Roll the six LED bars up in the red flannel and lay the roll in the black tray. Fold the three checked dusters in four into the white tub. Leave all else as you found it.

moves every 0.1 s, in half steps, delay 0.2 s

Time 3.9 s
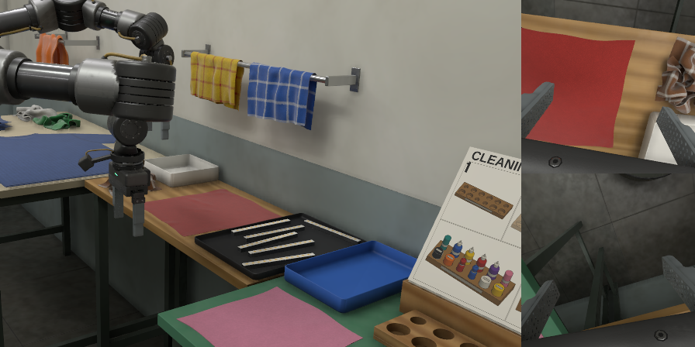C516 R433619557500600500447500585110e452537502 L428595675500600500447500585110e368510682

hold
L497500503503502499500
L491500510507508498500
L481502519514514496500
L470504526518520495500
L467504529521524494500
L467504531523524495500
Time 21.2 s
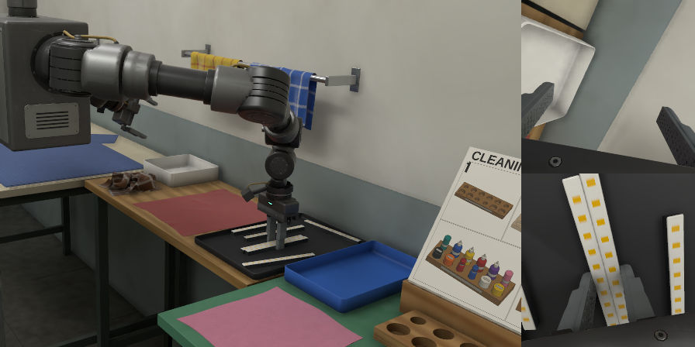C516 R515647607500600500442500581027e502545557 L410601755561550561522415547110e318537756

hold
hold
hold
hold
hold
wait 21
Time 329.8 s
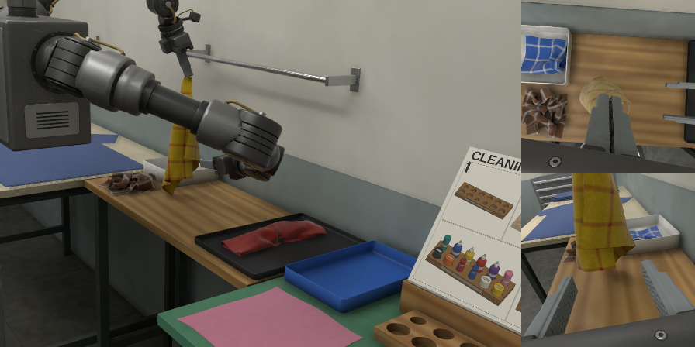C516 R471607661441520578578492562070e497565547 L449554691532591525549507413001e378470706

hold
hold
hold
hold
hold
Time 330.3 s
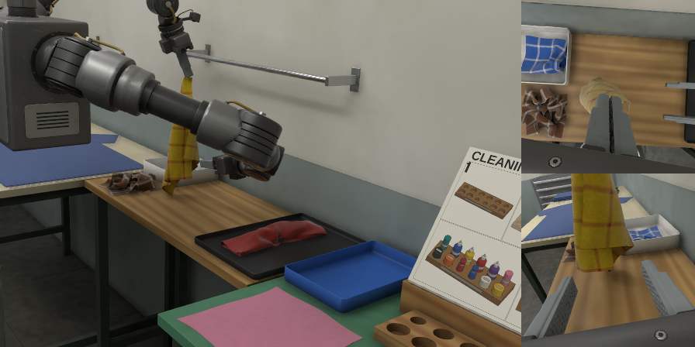C516 R471607661441520578578492562070e497565547 L449554691532591525549507413001e378470706

hold
hold
hold
hold
hold
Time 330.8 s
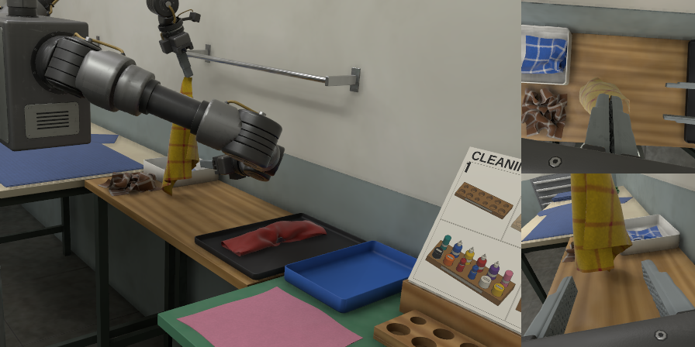C516 R471607661441520578578492562070e497565547 L449554691532591525549507413001e378470706

hold
hold
hold
hold
L498500499498496499500
R499500502 L498500499497490497500
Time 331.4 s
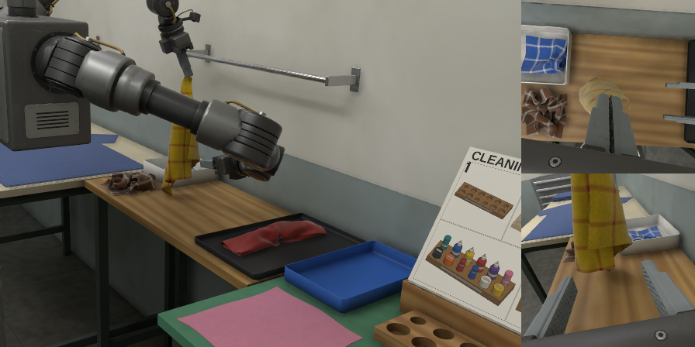C516 R471607661441520578578492562070e497565547 L449554691532591525549507413001e378470706

R501500503 L496500499493484496500
L496498501491478495500
R501500503 L496500501491476495500
R501502504 L497500501492474493500
R501502504499500502500 L498500499492474493500
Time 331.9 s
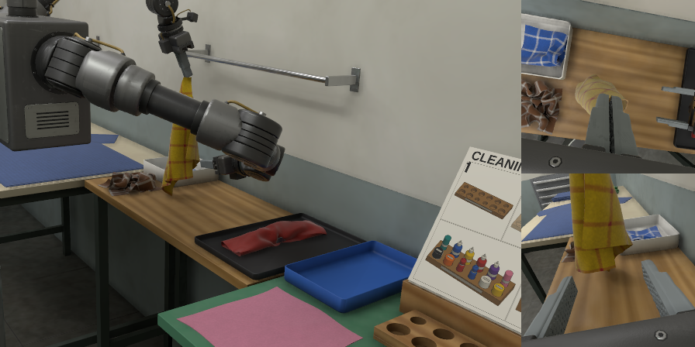C516 R471607661441520578578492562070e497565548 L448554691531592525561501421001e378471707

R501502503499500502497 L496498501492474493500
R501502503 L496498499491476495500e496498499
R501502504 L496500499491476495500
L496500499492474493500
R501502504 L496500501492474493500
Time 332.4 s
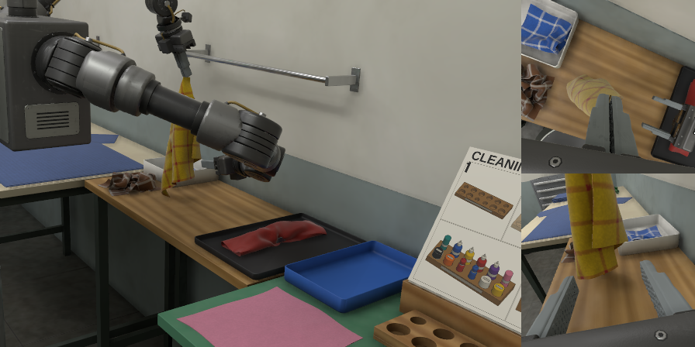C516 R471608662440520578578492562067e497566549 L448554691531592525576492435001e378471707

R501502504 L497500501490474492500
R500502506 L497500501489476494500
R498502506499500502497 L496500499492474493500
R499502504 L496500499492474493500
R501502504 L496500499492474493500
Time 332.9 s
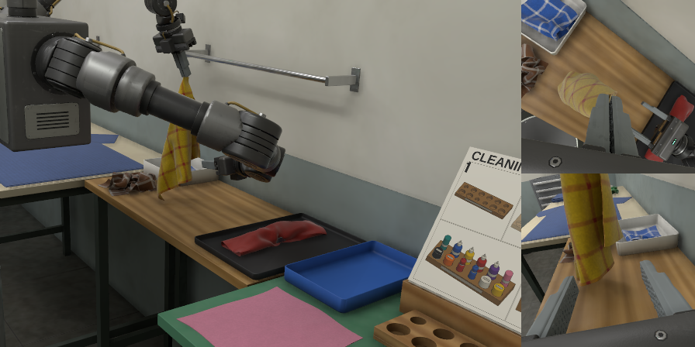C516 R471609663440520578578493562067e497566550 L447554691531592524587483454001e378472709

R501502504 L496498499491476495500
R500502506502498501500 L496500499491476495500
R500504506 L496500499491474495500
R502504507499500502500 L494500498492474493500
R500502506499500502497 L494500498492474493500e496496501
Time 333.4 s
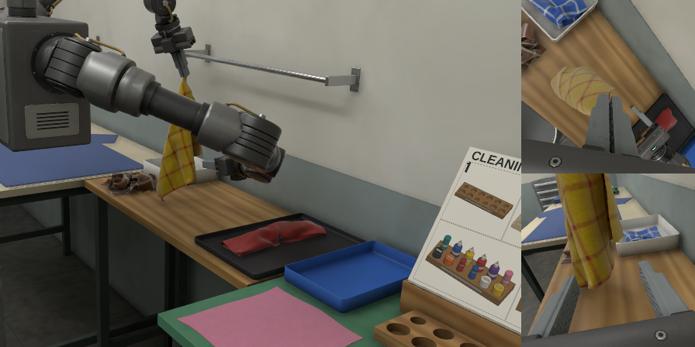C516 R471609665440519577578493562064e497567551 L446554691530592524594476474001e378473710

R500502506 L494500498491474495500e491488495
R500502506 L494500498491474495500e489482488
R499504508 L494500498491474495500
R499504508501500503500 L496500499491476495500
R499504508 L496502499489476494500
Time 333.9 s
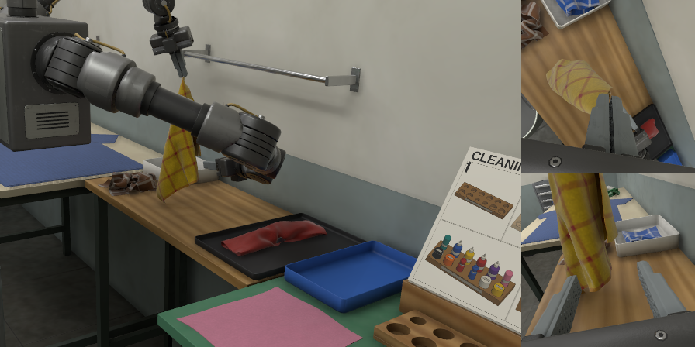C516 R472610666439519577578494562061e497568553 L445554690530592524595470497001e377471708

R500504506 L496502501492476493500
R499504508 L496502501492476493500
R498504508 L498502499493480496500
R498504506499500502500 L500508500
R498504506 L500516500
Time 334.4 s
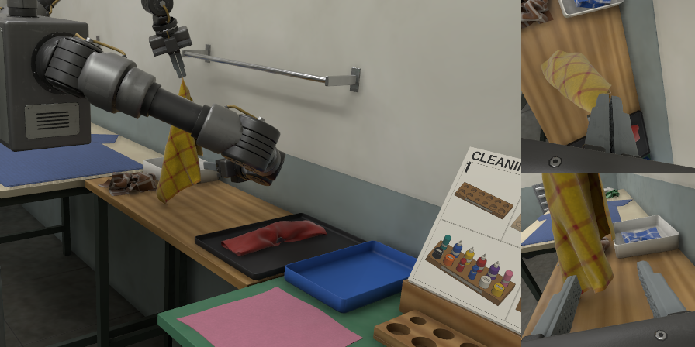C516 R471611668439518577578494562061e496570555 L444554690529593523593466517001e377472710

R499504508497500501500 L500524500e508506501
R498504508497500501500 L500528500
R498504506 L500524500
L498518499
hold
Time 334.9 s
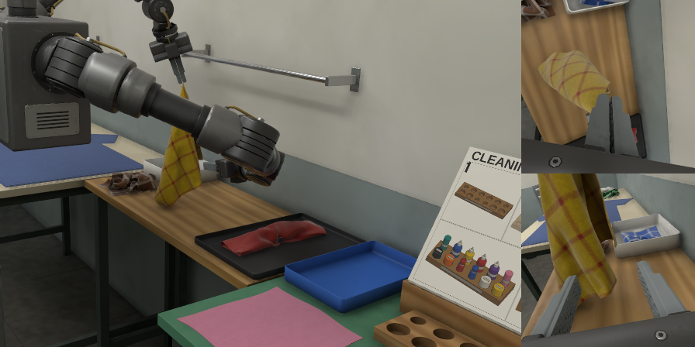C516 R471612670439518577578496563061e496570557 L444559690529593523592466519001e379474710

hold
L500500500
hold
hold
hold
hold
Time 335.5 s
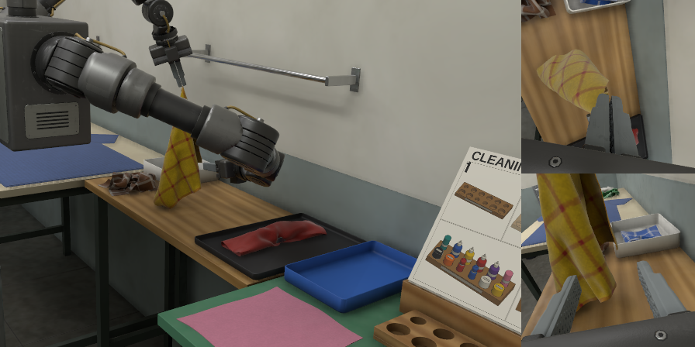C516 R471612670439518577578496562061e496570557 L444561690529593523592466519001e379475711

hold
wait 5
R496502511501500503494
R490502524501500504482
R483504539503500505500
R482506549502502507479
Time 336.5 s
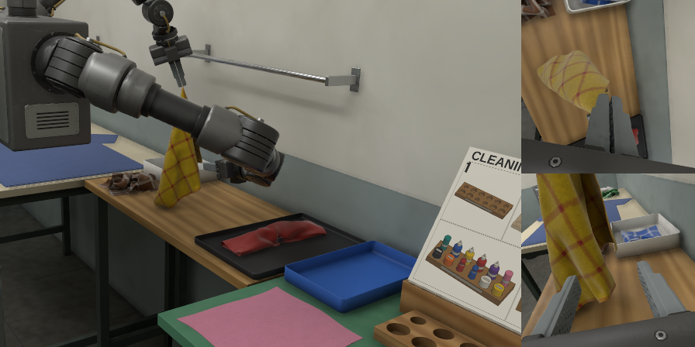C516 R471612671439517577578497562060e496571559 L444560690529593523592466519001e379475711

R479508550502502507500
R476506547502500507500
R474504540503500505500
R473504538
R474504536
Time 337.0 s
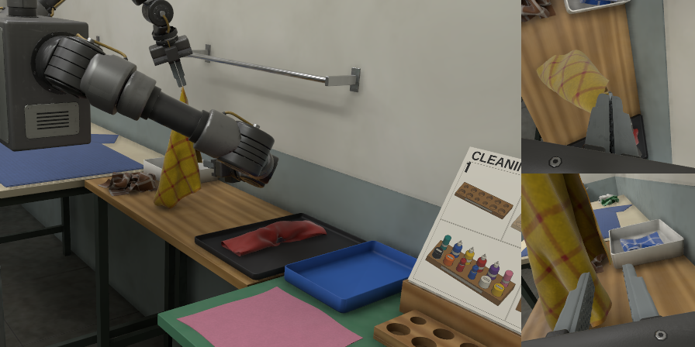C516 R466614682438512578578500562032e493577569 L444561690529593523592466519001e379475711

R474504534
R476504530502500501500
R478504529
R482504522
R489502515
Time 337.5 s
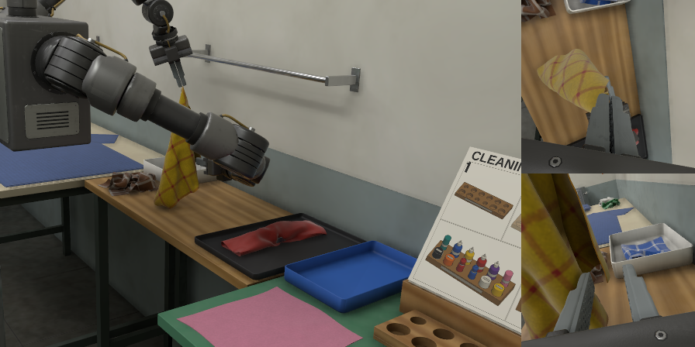C516 R460615690438511578578500562032e490579576 L444561690529593523592466519001e379475711

hold
hold
hold
hold
hold
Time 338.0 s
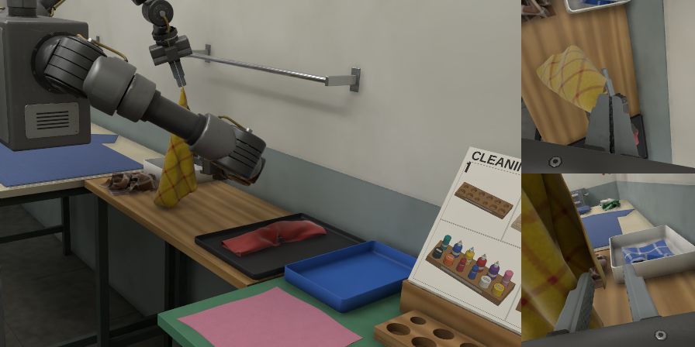C516 R458615693438510578578500562032e490580578 L444561690529593523592466519001e379475711

hold
R498500499500500500488
hold
hold
hold
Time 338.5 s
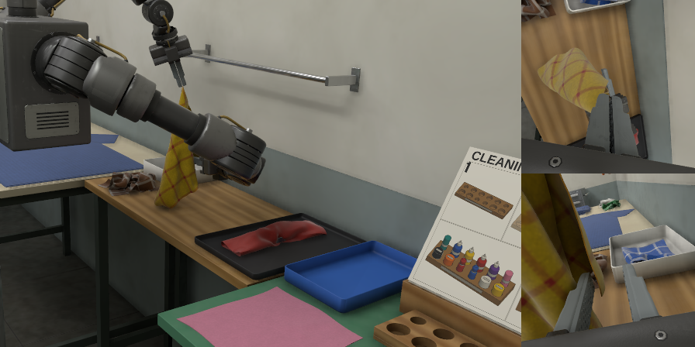C516 R458615692438510578578500562032e490580578 L444561690529593523592466519001e379475711

hold
hold
R500500500500500500490
hold
hold
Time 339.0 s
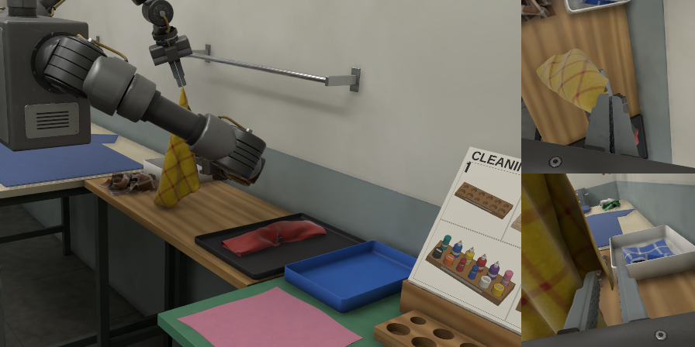C516 R458615692438510578578500562013e490580578 L444561690529593523592466519001e379475711

hold
R500500500500500500491
hold
hold
hold
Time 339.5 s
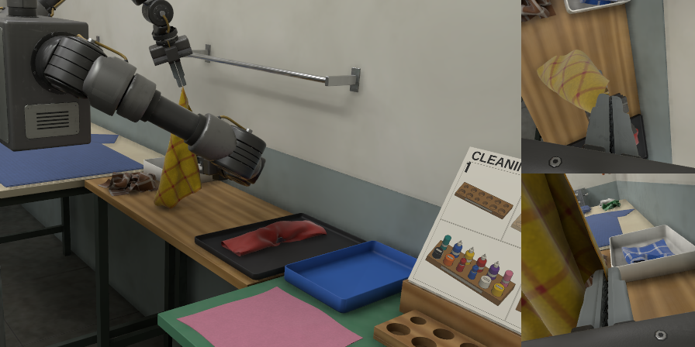C516 R458615692438510578578500562002e490580578 L444561690529593523592466519001e379475711

hold
hold
hold
hold
hold
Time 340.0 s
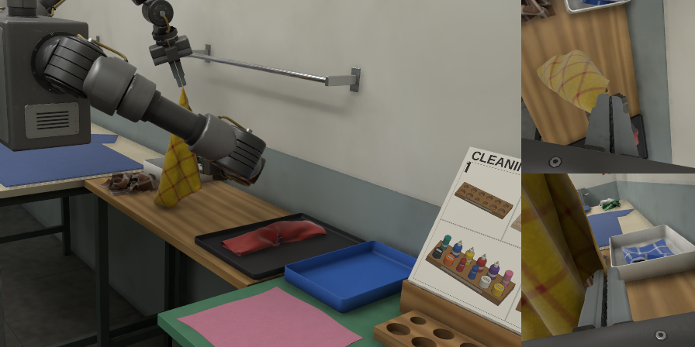C516 R458615692438510578578500562002e490580578 L444561690529593523592466519001e379475711

hold
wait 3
R508496488496500494500 L496500499499496497500
R516492476491502489500 L494500500495492496500
R526484458485502482500 L487500500493488496500
R530480447480500477500e540424456 L485502501490486492500
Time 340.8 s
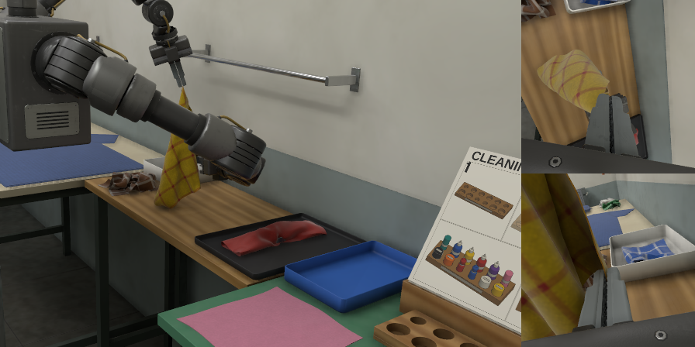C516 R459615691439513578578500562002e492578576 L444561690530593523592466520001e379475711

R532474441477500474500 L483504501490484492500
R527474442476500471500 L483504501490484492500
R522470446476502471500 L483504501491484495500
R519470447478502472500 L483504501495484496500
R515466446478502472500 L482506503498484499500
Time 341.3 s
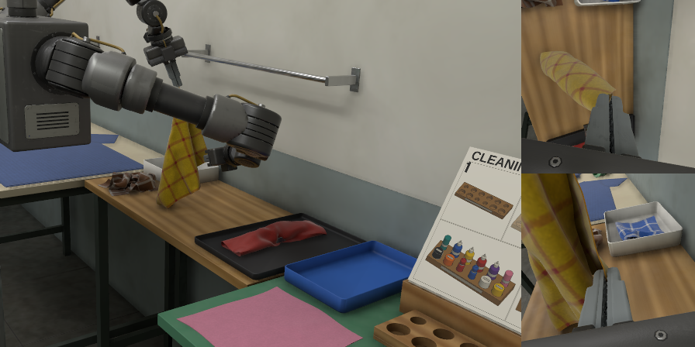C516 R466610679445538574579494561002e500559565 L440561690532593519586463534001e375476716

R512464445478502472500 L482508503501486503500
R508460444478504472500 L481510500503486503500
R503458446478504472500 L481510500503486503500
R498456447478504470500 L481512500501486503500
R496456453478504470500 L480512502501486503500
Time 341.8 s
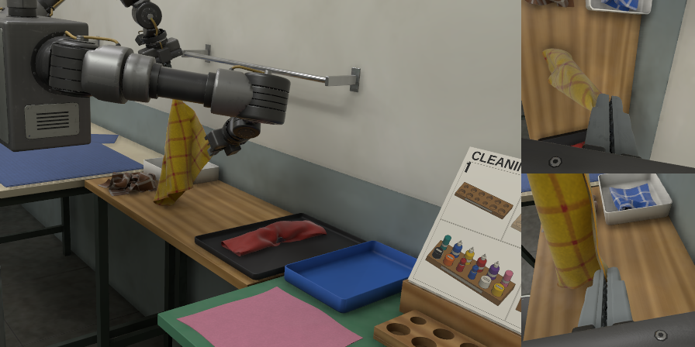C516 R469602666459562567578487561002e502541557 L436563691529593523582463544001e376476715

R493456458478504472500 L480512502503486503500
R488456465478506472500 L481512500503486503500
R485456468478508472500 L482512498503490503500e505490485
R485456470478508472500 L480512498501492503500e501484484
R484456472478508472500 L479510500501494503500e497482482
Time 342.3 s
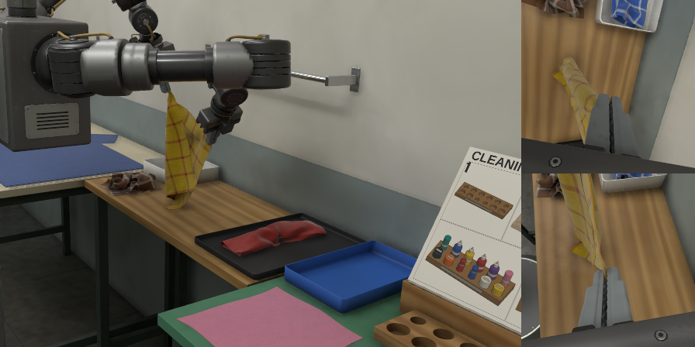C516 R467591655479580556577479560002e502523559 L432566691524593528577464553001e378475712

R483454474478510472500 L477512499501494503500e499486485
R483454474478510472500 L477512499501494503500e502492488
R483454475478510472500 L480512498501494503500e505496491
R480454477478510472500 L480512496501494504500
R480456479478510472500e439402571 L480514496501494504500
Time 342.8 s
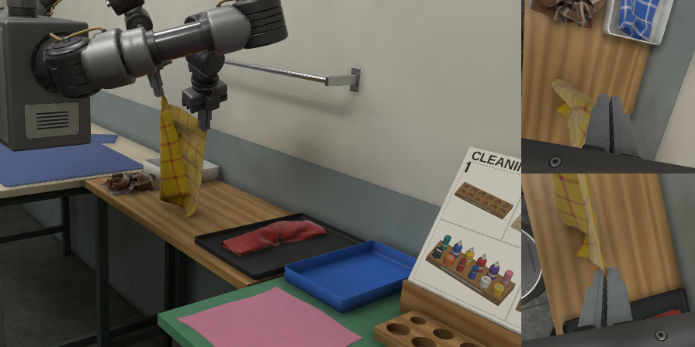C516 R464580648503591541576471559002e495501572 L427569690521593530575465556001e378472709

R483464482482508477500e440416554 L484510499501496503500
R487474487488506484500e450434536 L488506498
Re471464518 L494502498502498501500
R499496497497502497500
hold
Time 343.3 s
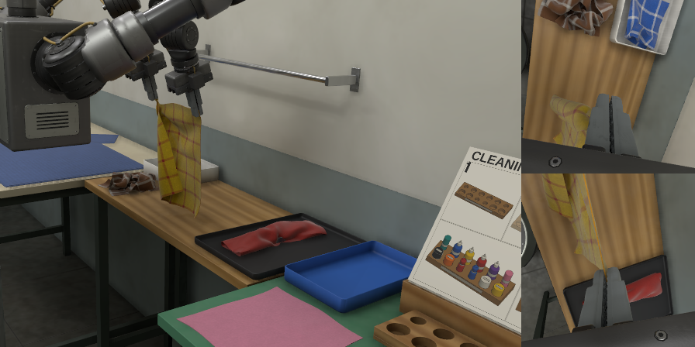C516 R460572644522593528574465558002e483484584 L423571690518593532573466558001e380473708

hold
hold
L497500501
hold
hold
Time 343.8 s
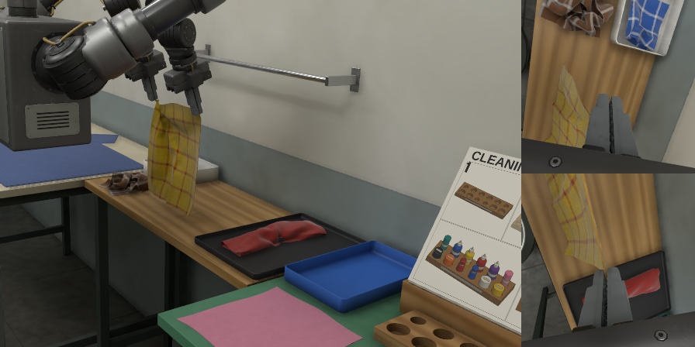C516 R460572644523594527574466558002e483483584 L423572690518593532573466559001e380473708

hold
hold
hold
hold
hold
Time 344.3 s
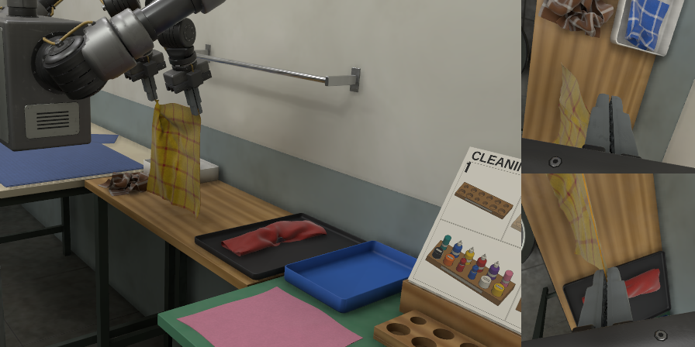C516 R460572644523594527574466558002e483483584 L423572690518593532573466559001e380473708

hold
hold
hold
hold
hold
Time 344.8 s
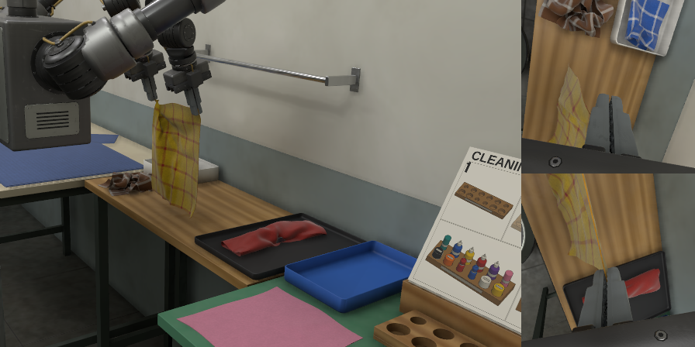C516 R460572644523594527574466558002e483483584 L423572690518593532573466559001e380473708

hold
hold
hold
hold
hold
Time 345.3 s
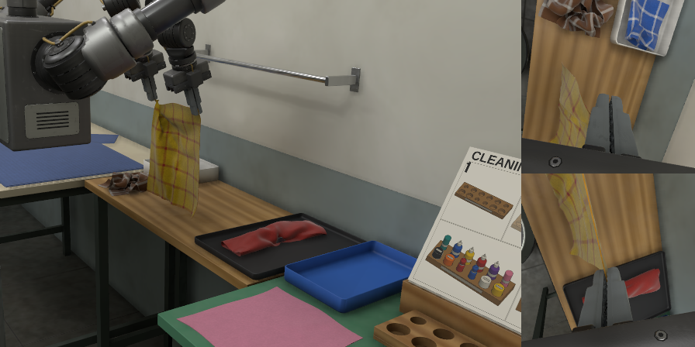C516 R460572644523594527574466558002e483483584 L423572690518593532573466559001e380473708

hold
hold
hold
hold
hold
